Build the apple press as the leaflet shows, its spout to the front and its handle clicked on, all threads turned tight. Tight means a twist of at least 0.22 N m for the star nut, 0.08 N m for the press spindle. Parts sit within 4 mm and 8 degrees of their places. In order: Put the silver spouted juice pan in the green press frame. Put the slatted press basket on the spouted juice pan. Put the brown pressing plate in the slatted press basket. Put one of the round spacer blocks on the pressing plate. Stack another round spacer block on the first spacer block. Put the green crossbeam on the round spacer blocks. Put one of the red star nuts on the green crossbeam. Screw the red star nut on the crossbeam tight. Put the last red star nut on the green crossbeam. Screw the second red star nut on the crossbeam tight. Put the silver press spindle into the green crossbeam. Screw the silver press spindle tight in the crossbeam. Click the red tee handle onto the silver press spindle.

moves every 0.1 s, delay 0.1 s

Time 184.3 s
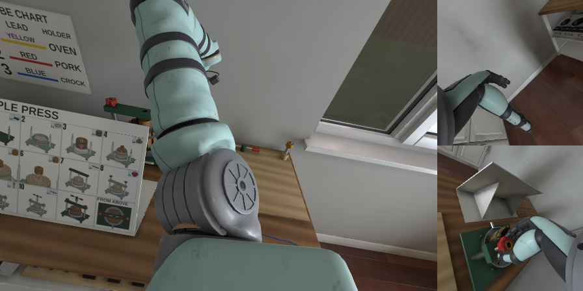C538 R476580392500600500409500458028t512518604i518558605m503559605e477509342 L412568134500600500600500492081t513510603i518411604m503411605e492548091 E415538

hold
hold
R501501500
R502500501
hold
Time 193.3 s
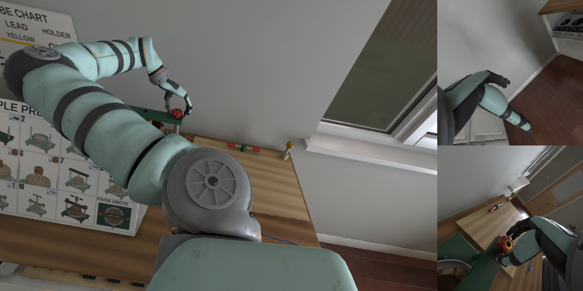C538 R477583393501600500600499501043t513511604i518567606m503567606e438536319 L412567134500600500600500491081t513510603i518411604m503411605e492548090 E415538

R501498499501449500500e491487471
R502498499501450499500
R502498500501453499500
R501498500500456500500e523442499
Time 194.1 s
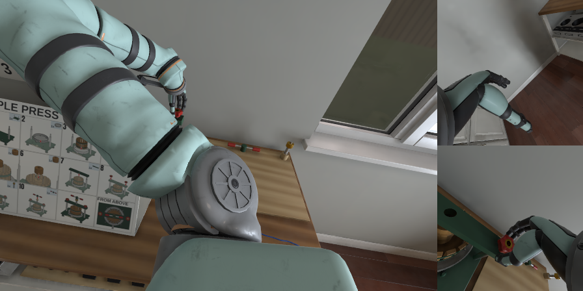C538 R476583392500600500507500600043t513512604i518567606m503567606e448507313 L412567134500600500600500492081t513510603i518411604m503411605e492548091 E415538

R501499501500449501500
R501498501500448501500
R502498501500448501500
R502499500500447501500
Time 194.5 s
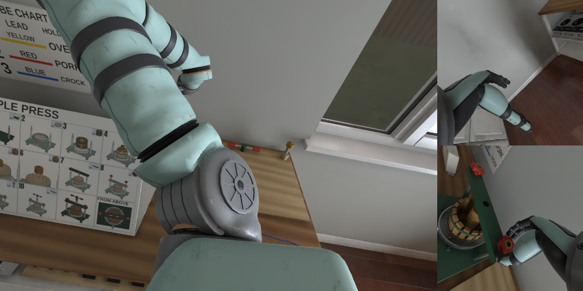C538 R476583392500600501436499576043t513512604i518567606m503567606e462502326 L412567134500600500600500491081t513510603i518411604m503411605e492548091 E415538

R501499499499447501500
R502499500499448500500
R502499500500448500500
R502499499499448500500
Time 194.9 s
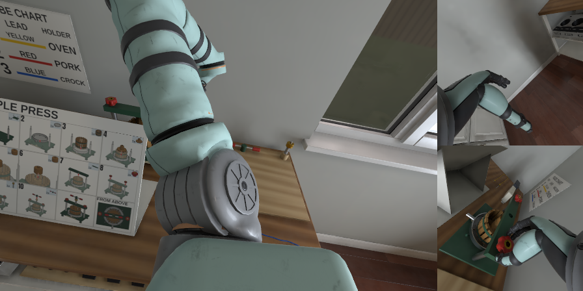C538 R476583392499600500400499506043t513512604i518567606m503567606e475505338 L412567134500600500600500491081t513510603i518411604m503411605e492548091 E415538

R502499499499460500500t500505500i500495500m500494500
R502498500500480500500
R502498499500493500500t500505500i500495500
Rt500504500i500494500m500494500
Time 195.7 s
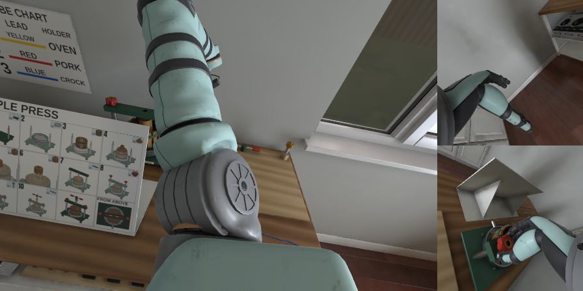C538 R477583392499600499408499460032t513517605i518562606m503560606e479508342 L412567134500600500600500491081t513510603i518411604m503411605e492548090 E415538

R501498499500547500500t501515496i499488497
R501498499501551500500t502516496i499487497m500494498e478486477
R501498499501551500500t502518495i499487496
R501498499500551500500t503519495i499486496
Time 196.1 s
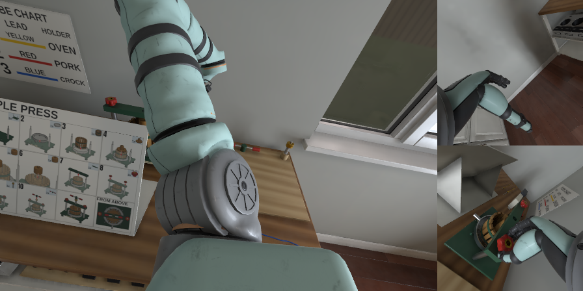C538 R476583392499600500405499530029t512518604i518560605m503558605e469503332 L412567134500600500600500492081t513510603i518411604m503411605e492548091 E415538

R501498500500551500500
R501498500500551500500
R501498499500551500500e464508466
R501498499500551500500
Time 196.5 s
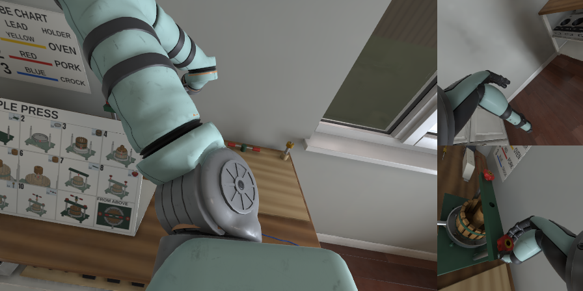C538 R477583392499600500455499589028t512518604i518560605m503558605e454504319 L412567134500600500600500492081t513510603i518411604m503411605e492548091 E415538

R501499499500549499500
R500499499500544499500
R500498500500542499500
R500498500500541499500
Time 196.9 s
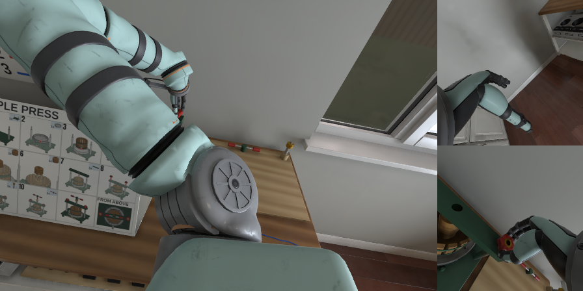C538 R477583392499600501526500597028t512519604i518561605m503559605e442513308 L412568134500600500600500491081t513510603i518411604m503411605e492548091 E415538

R500498500500542499500
R500499500500545500500
R500499500500549500500
R500499500499552499500
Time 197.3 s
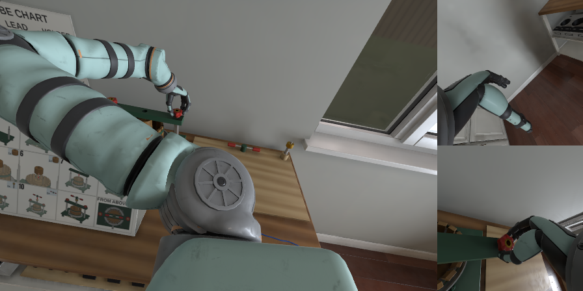C538 R477583392500600501581500559028t511519604i518561605m503559605e435533309 L412568134500600500600500491081t513510603i518411604m503411605e492548091 E415538

R501499500499552499500t504517496i499486497e511509530
R501498500500539499500t502508498i500493499m500497499
R501498500499519499500t499500500i500501500m500501500
R501498500499506500500t500499500
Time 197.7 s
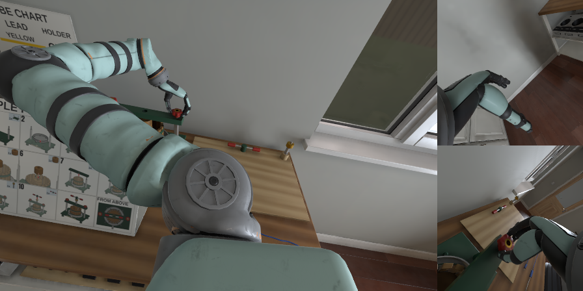C538 R477583392502600501600498498029t512518604i518561606m503559605e438535319 L412567134500600500600500491081t513510603i518411604m503411605e492548090 E415538

Rt500499500i500502500m500502500
Rt501498500i500502500m500502500
Rt500497500i500503500m500503500
Rt501494500i500505500m500506500
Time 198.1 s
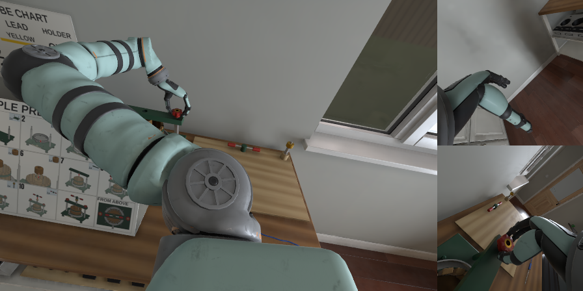C538 R477583392502600500600498495034t511516604i518564606m503562605e439535319 L412567134500600500600500491081t513510603i518411604m503411605e492548091 E415538

Rt501495500i500503500
Rt501497500m501504500
hold
R501499500500496500500
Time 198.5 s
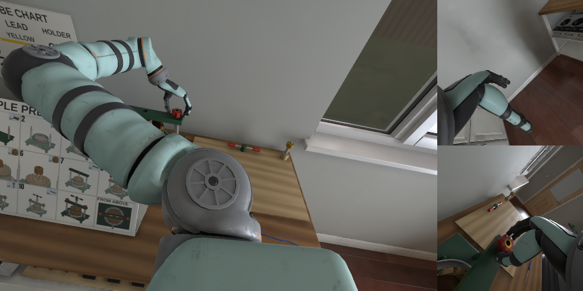C538 R477583392502600500600498495043t512511604i518567606m503567605e439535319 L412567134500600500600500491081t513510603i518411604m503411605e492548091 E415538

R501499500500476501500
R501499500500457501500e487497471
R501498499500449500500
R502497498500449500500
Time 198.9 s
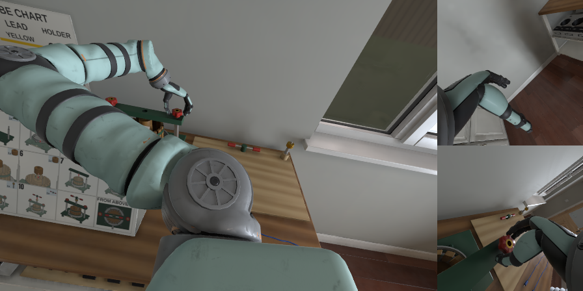C538 R477584392500600500588500548043t512511604i518567606m504567605e435533310 L412568134500600500600500492081t513510603i518411604m503411605e492548091 E415538

R503498499501452500500e509459486
R502499501501455500500e523441498
R502499501501458500500
R502500500500461500500e536451513
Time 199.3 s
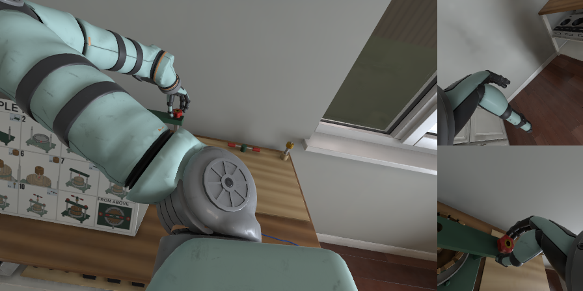C538 R477583392500600501536499593043t512511604i518567606m504567605e445509309 L412568134500600500600500491081t513510603i518411604m503411605e492548091 E415538

R502500499500461500500e524477515
R501499500500456500500
R500498501500451500500
R501498502501448500500
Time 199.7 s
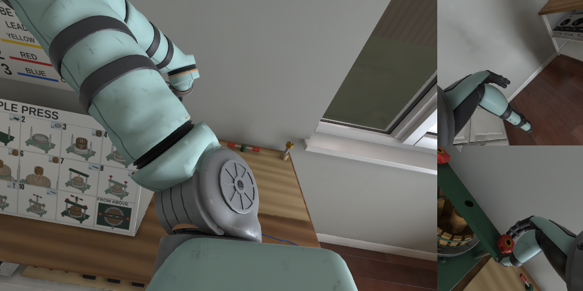C538 R477583392500600500470500595043t512511604i518567606m504567605e456501318 L412568134501600500600500491081t513510603i518411604m503411605e492548091 E415538

R502499501500448501500e537492533
R502499501499448501500
R502499500499448501500
R501499499500448501500
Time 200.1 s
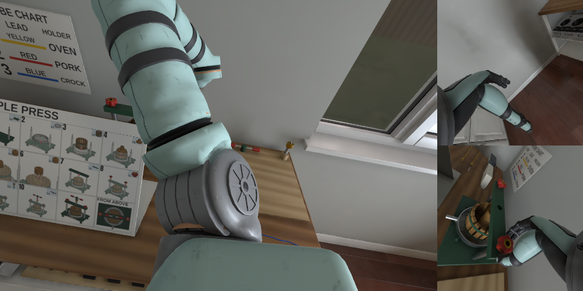C538 R476583392499600500411499545043t512511604i518567606m504567605e471500331 L412568134500600500600500491081t513510603i518411604m503411605e492548091 E415538

R501499499500447500500
R501499499499448500500
R502499499499452500500t501504500i500497500m500497500
R503498500500469500500t501506500i500495500m500495500
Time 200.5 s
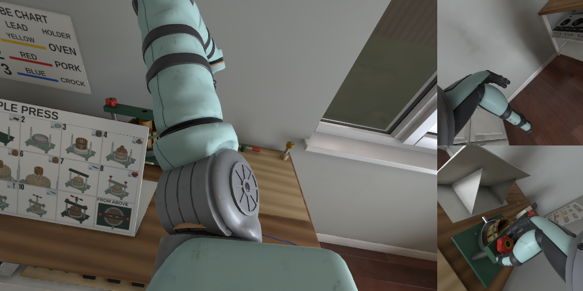C538 R476583392499600500403499477043t512511604i518567606m504567605e479504340 L412568134500600500600500491081t513510603i518411604m503411605e492548090 E415538

R502498500500488500500i500495500m500495500
R501498499500497500500t500504500i500494500m500495500
Rt500504500i500499500m500495500
R501499499500500500500m500495500
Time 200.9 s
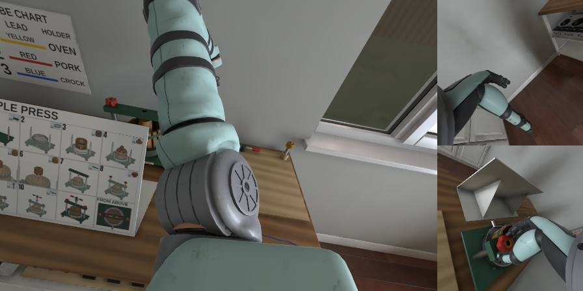C538 R476583392499600500409499458032t513517604i518562606m504561605e482508343 L412568134500600500600500491081t513510603i518411604m503411605e492548091 E415538

R501499499500504500500t500499500i500498499m500499499
R501499500500522500500t500506499i499492499m500498499e496491492
R501499500500542500500t501515497i499488497m500496498
R501498499500550500500t502521495i499486497m500493498
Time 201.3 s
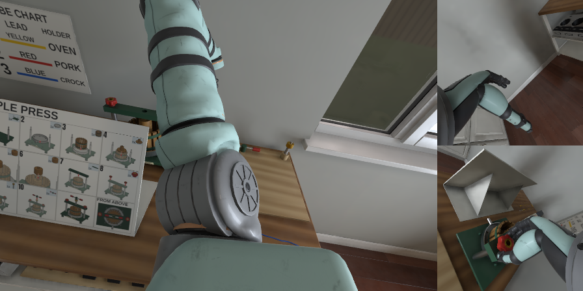C539 R476583392499600500400499490030t512517604i518560605m504560605e479504339 L412567134500600500600500491081t513510603i518411604m503411605e492548090 E415538

R501498499500551500500
R501498499500551500500i499486496m500493498
R501498500500551500500t504520494
R501498500500551500500e467498469
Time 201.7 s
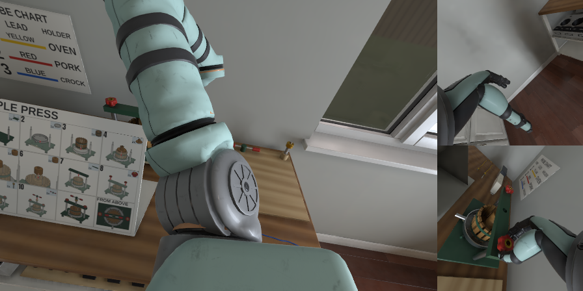C538 R477583392499600500423499564028t512518604i518560605m503559605e467500328 L412568134500600500600500492081t513510603i518411604m503411605e492548091 E415538

R501498499500551500500
R501498499500551499500
R500498499500550499500e468510469
R500498499500546499500
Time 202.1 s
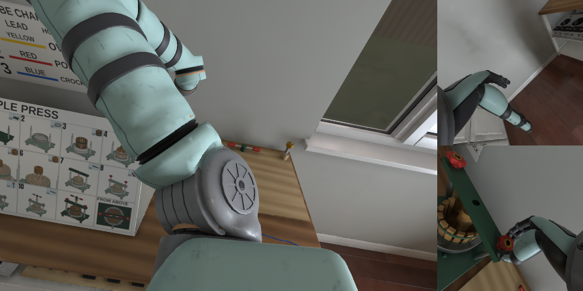C538 R477583392499600500483500598028t513519604i517560605m503559605e456501317 L412567134500600500600500492081t513510603i518411604m503411605e492548091 E415538

R500498500501541500500
R500498500501539500500
R500498500500540499500e458563485
R500498500500542499500
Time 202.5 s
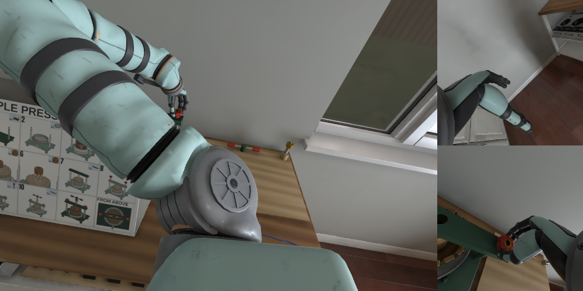C538 R477584392500600501552499585028t513519604i517560605m503559605e438519307 L412568134500600500600500492081t513510603i518411604m503411605e492548091 E415538

R500498500500546499500
R501498500499550500500
R501498500499552500500
R501498501500550499500t502516496i500488497m500495498
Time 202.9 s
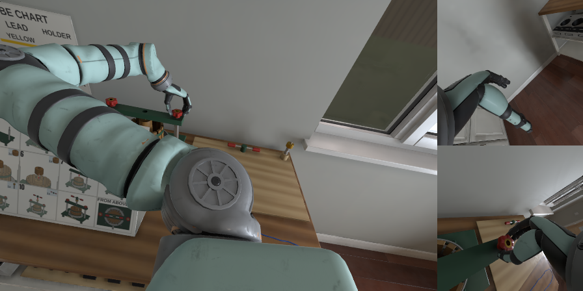C538 R477584392500600501593500536028t512519604i517560605m503559605e435534310 L412568134500600500600500491081t513510603i518411604m503411605e492548091 E415538

R501498501500533499500t500506499i500495499m500498499
R501498500499514500500t500499500i500501500m500501500
R501498500499505501500t501499500i500502500m500501500
Rt501499500i500502500m500502500
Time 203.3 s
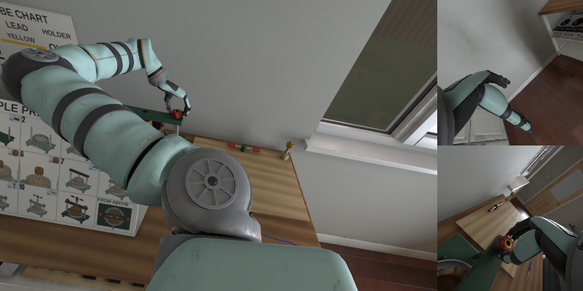C538 R477584392501600501600499495032t511517604i518562605m503560605e439536319 L412568134500600500600500491081t513510603i518411604m503411605e492548091 E415538

Rt501498500i500502500m500502500
Rt501495500i500505500m500505500
Rt501494500i500505500m500506500
Rt501496500i500503500
hold
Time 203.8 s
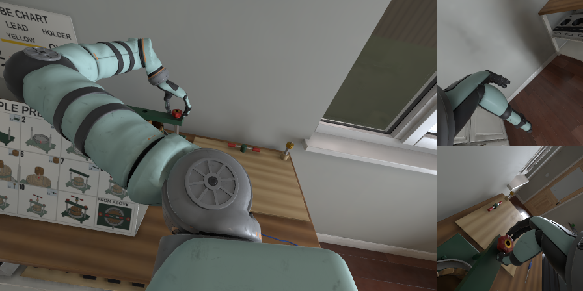C538 R476584392501600500600499495041t512512604i518567605m503566605e439536320 L412568134500600500600500491081t513510603i518411604m503411605e492548091 E415538

hold
R501499500500478500500e491501483
R501499500500455500500
R501498498500449500500e489489469
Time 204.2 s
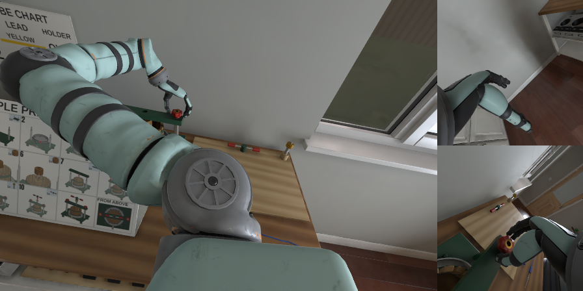C539 R477584392501600500598499518043t512511604i518567605m503567605e435536313 L412567134500600500600500491081t513510603i518411604m503411605e492548090 E415538

R502497498500449500500
R502497499501452500500
R502498501501455500500e519446495
R502499501501458500500
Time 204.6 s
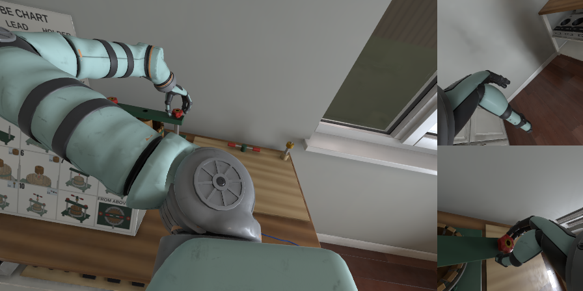C538 R477583392500600501565500576043t512511604i518567605m503567605e436525307 L412568134500600500600500492081t513510603i518411604m503411605e492548091 E415538

R502500500500460500500
R503500499499461500500e528471515
R502499500500457500500
R500499501501451500500
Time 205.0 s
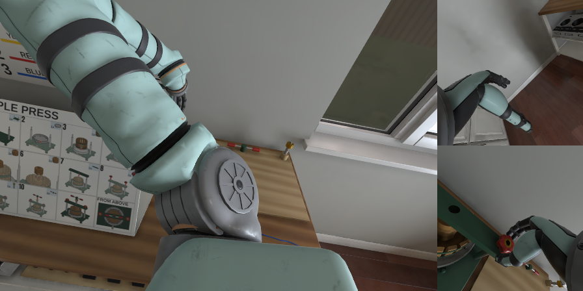C538 R477583392500600500500500600043t512511604i518567605m503567605e452502314 L412567134500600500600500492081t513510603i518411604m503411605e492548091 E415538

R500499501501448500500
R502499501500447500500
R503498500500447501500
R502499500499448501500
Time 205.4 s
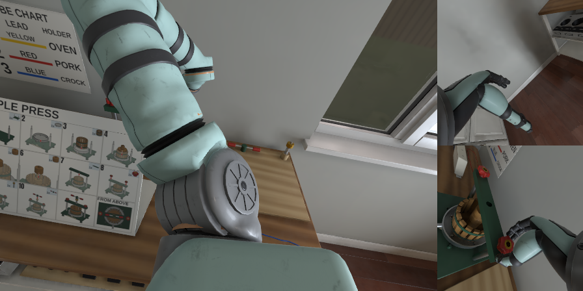C538 R477583392500600501429499571043t512511604i518567605m503567605e467500328 L412567134500600500600500491081t513510603i518411604m503411605e492548091 E415538

R501499499499448500500
R501499499499448500500
R501499499499448500500
R502499499500450500500t500503500i500498500m501498500
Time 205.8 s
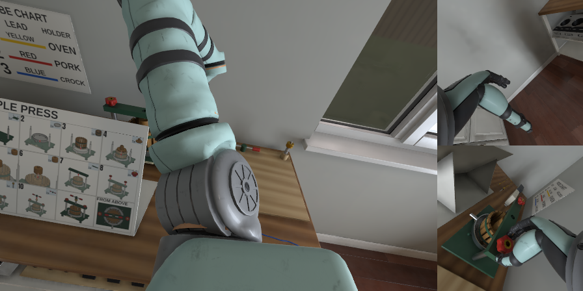C538 R476583392499600500400499498043t512511604i518567605m503567605e479504339 L412567134500600500600500491081t513510603i518411604m503411605e492548091 E415538

R503499500500467500500t500506500i500495500m501495500
R502498500500486500500
R501498499500496500500t500505500i500495500m500495500
Rt500504500i500495500m500495500
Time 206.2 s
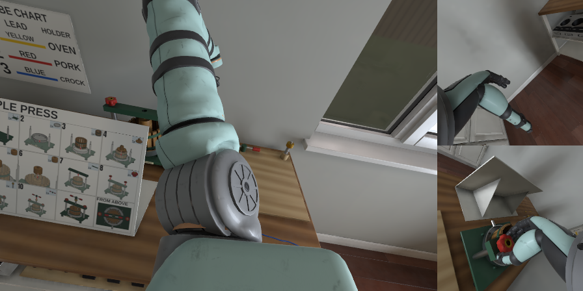C539 R477583392499600500409499458035t513515604i518563605m504564605e482507343 L412567134500600500600500491081t513510603i518411604m503411605e492548090 E415538

Ri501500500
R501498499500503500500t500499500i500501500m500495500e502497499
R501499499500520500500t501506499i500495499m500499499
R501499500500540500500t502514497i499490498m500497499
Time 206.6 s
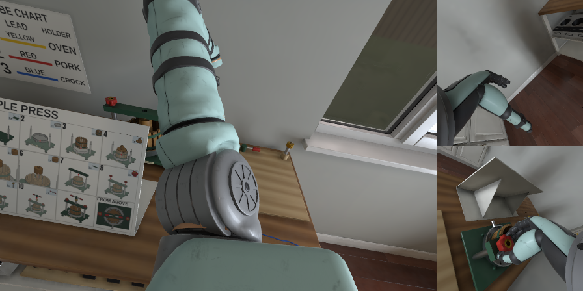C538 R477583392499600499409499459032t512516604i518562605m504560605e482507343 L412567134500600500600500491081t513510603i518411604m503411605e492548090 E415538

R501498499500550500500t502519495i499487497m500495498
R501497499500552500500t502520495i499487497m500494498
R501498500500551500500t503519495
R501498500501551500500t503520495i499486496m500494498e470493472
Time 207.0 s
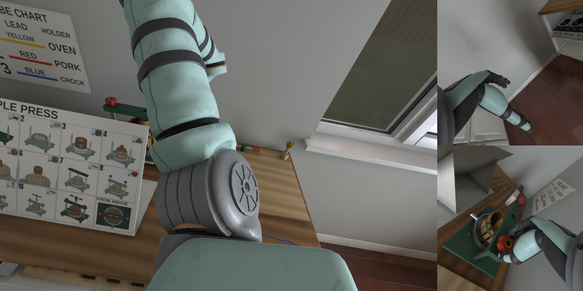C538 R477583392499600500407499538029t511519604i518561605m504559605e470501331 L412567134500600500600500492081t513510603i518411604m503411605e492548091 E415538

R501497499501551500500
R501498499500551500500t503520495i499486497
R501498500500551499500
R501498499500550499500e469510469
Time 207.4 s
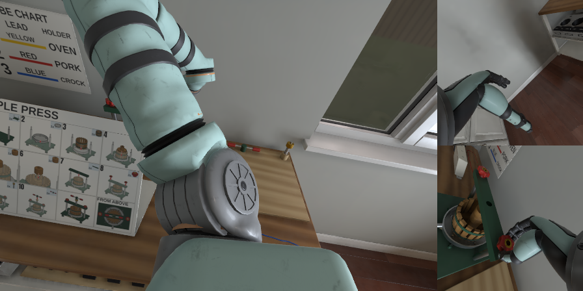C538 R477584392499600501462499593028t512519604i518561605m503559605e455502318 L412568134500600500600500492081t513510603i518411604m503411605e492548091 E415538

R501499499500545500500
R501498500500540500500
R500498501500537500500
R500498501500538500500e459559485
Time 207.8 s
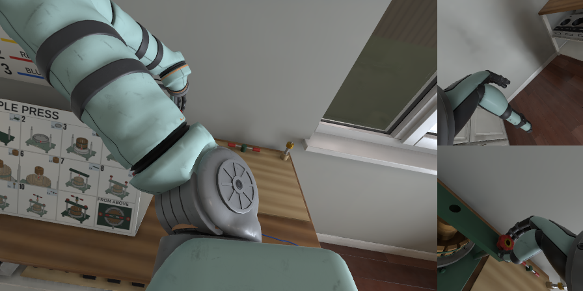C538 R477584392499600501529499596028t512519604i518561606m503559605e445509309 L412568134500600500600500491081t513510603i518411604m503411605e492548091 E415538

R500498500500541499500
R500499500500544499500
R501499500500549500500
R501499500499552500500
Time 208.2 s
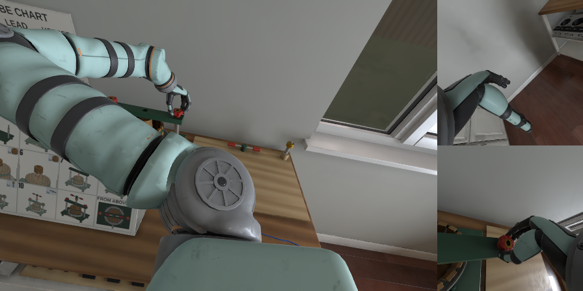C538 R477583392500600501581499559028t511519604i518561606m503559605e435533309 L412567134500600500600500491081t513510603i518411604m503411605e493548091 E415538

R501499500499552500500t504518495
R501498500499539499500t502509498i500493498m500497499
R501498500499519499500t499500500i500501500m500501500
R501498500499507501500t500499500
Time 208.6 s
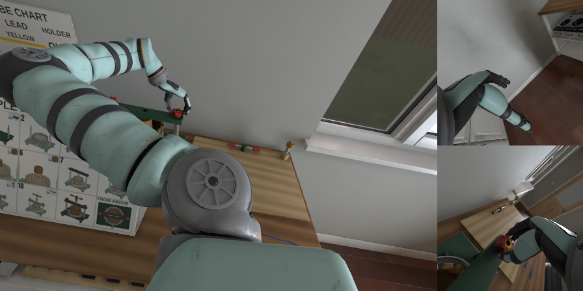C538 R477583392502600501600498498029t511518604i518560606m503559605e438536319 L412567134500600500600500491081t513510603i518411604m503411605e492548090 E415538

Rt500499500i500502500m500502500
Rt501498500i500502500m500502500
Rt501497500i500503500m500504500
Rt502494500i500505500m500506500
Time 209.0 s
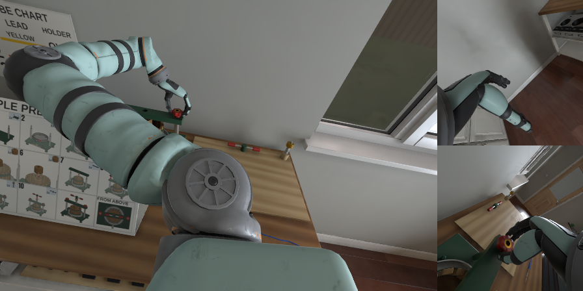C538 R477583392501600500600499494034t510516604i518563606m503562605e439536320 L412567134500600500600500491081t513510603i518411604m503411605e492548091 E415538

hold
Rt501497500
Rt501499500i500501500
R501499500500486500500e494501488
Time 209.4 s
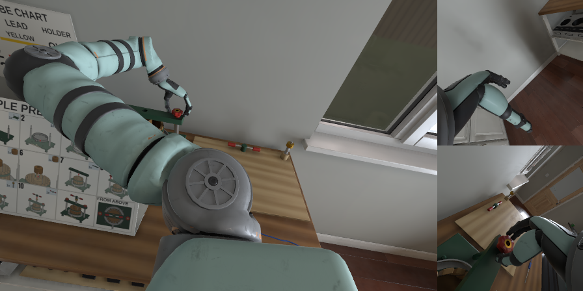C538 R477583392501600500600499494043t512511604i518567606m503567605e439536320 L412567134500600500600500491081t513510603i518411604m503411605e492548091 E415538

R501499500500464500500
R501499499500452501500e487494468
R502498499501449500500
R502497499501451500500
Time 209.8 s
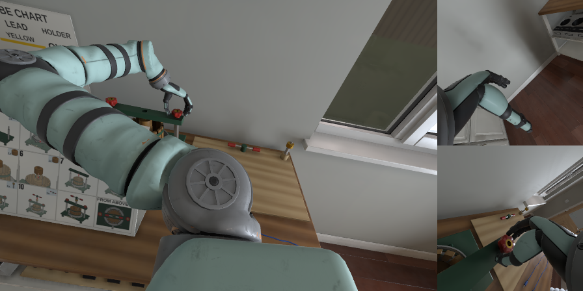C538 R477584392500600500588500548044t513511604i518568606m503567605e435533309 L412567134501600500600499492081t513510603i518411604m503411605e492548091 E415538

R502498500501454500500e512456492
R502499500501456500500
R503500500500458500500e527452509
R503500500500459500500e524470515
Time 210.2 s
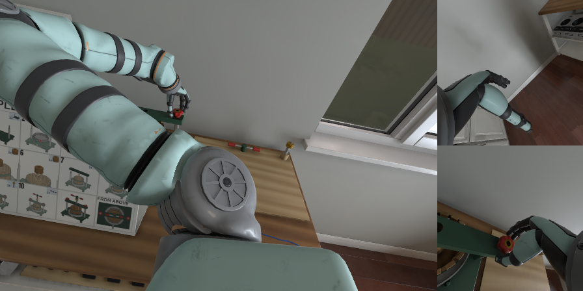C538 R477583392500600501536499593044t513511604i518568606m503567605e443512309 L412567134500600500600500491081t513510603i518411604m503411605e492548091 E415538

R501499501500455500500
R500499501500451500500
R501498501500449500500
R502499501500448501500
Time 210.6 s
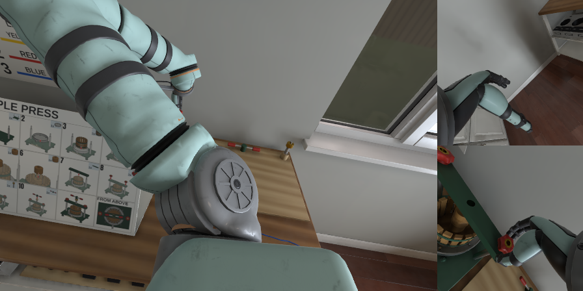C538 R477583392500600501467500594044t513511604i518568606m503567605e455504320 L412567134500600500600500491081t513510603i518411604m503411605e492548091 E415538

R502499501500447501500
R501499500500448501500
R501499500499448501500
R501499500499448500500
